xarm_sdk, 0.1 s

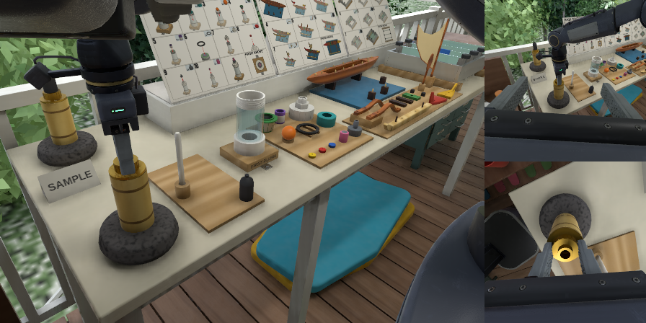R 608 -31 172, 0 0 -100, 85 -52 0, 36. L 352 181 444, 69 -67 -27, -71 -70 -4, 110. Camera 198 246 456, 47 -71 -53, -83 -56 2
right.set_servo_cartesian([608.0, -31.0, 171.5, 180.0, -0.2, 58.6])
right.set_gripper_position(281)
left.set_servo_cartesian([352.2, 181.1, 443.9, -171.7, -74.1, -53.1])
left.set_gripper_position(850)

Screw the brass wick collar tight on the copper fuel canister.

right.set_servo_cartesian([607.1, -30.3, 171.7, 180.0, -0.1, 42.6])
right.set_gripper_position(206)
left.set_servo_cartesian([352.3, 181.0, 443.7, -171.5, -74.1, -53.3])
